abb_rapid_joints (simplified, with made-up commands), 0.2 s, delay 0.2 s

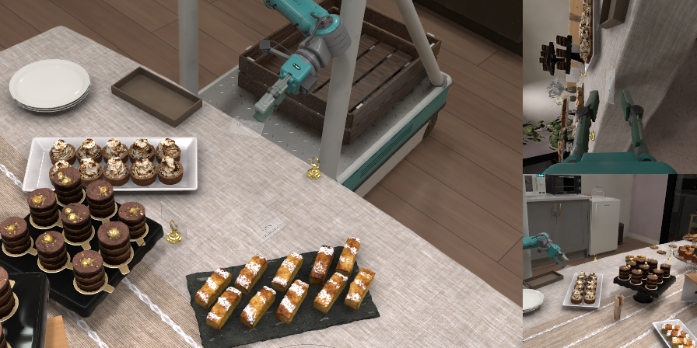R joints -63 -12 112 -65 -70 145, 669 296 767, 94 -3 -34, -33 -28 -90, 36. Camera 1683 1045 1828, -57 -42 -70, -63 78 5
MoveAbsJ [-63.0,-12.4,112.0,-64.7,-70.5,144.6], v10, fine, tool0;
g_MoveTo 36.5;

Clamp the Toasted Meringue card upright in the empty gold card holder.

MoveAbsJ [-62.6,-14.0,109.6,-70.7,-64.3,159.1], v150, fine, tool0;
